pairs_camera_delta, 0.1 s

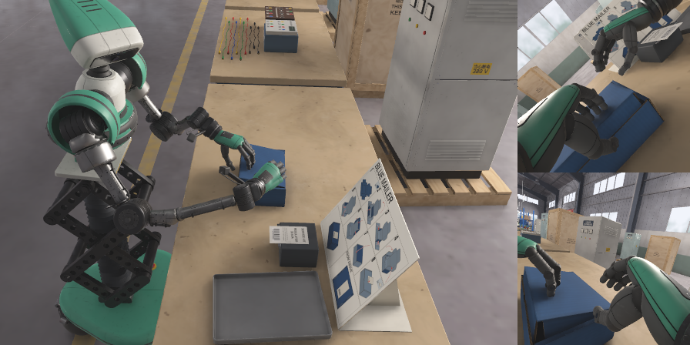R 27 10 1545, 4 13 99, 68 -73 6, 41, tips 12 23 122, 21 80 125, 4 78 124, -12 80 122, -27 81 110. L -64 -22 1637, 30 85 42, -88 9 46, 50, tips 16 -15 124, 21 -81 125, 4 -81 126, -13 -74 122, -27 -75 109. Base. Camera 1012, 4 -82 -56

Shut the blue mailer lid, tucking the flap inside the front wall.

R: position x=-4 y=-11 z=-39 rotation rx=-2.7 ry=+3.0 rz=+2.5 grip=-2 thumb thumb_x=+3 thumb_y=-1 thumb_z=+2 index index_x=+0 index_y=-5 index_z=+0 middle middle_x=+0 middle_y=-4 middle_z=+1 ring ring_x=+0 ring_y=-5 ring_z=+0 little little_x=-1 little_y=-3 little_z=+0 | L: position x=-11 y=+7 z=+11 rotation rx=+2.2 ry=-5.2 rz=+3.3 grip=-1 thumb thumb_x=+0 thumb_y=+2 thumb_z=+0 index index_x=+0 index_y=+1 index_z=+0 middle middle_x=+0 middle_y=+3 middle_z=+0 ring ring_x=+0 ring_y=-1 ring_z=+0 little little_x=+0 little_y=+0 little_z=+0 | base forward=+0 left=+0 turn_left=+0.0
